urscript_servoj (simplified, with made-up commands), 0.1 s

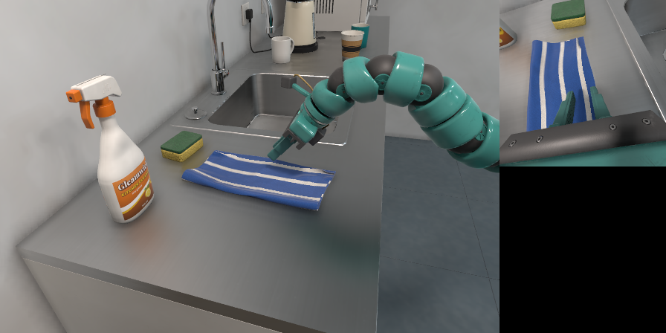R joints 7 17 -26 20 -49 -32 4, 810 -22 954, 64 -3 -77, -4 -100 1, 29. Torso joints 613. Camera 630 625 1350, 30 -78 -55, -94 -32 -5
servoj([0.1233, 0.3011, -0.4586, 0.3468, -0.8481, -0.5543, 0.0767])
rq_move(187)
set_torso([0.613])

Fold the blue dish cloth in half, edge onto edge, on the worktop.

servoj([0.1608, 0.3041, -0.4465, 0.3222, -0.7885, -0.5298, 0.1206])
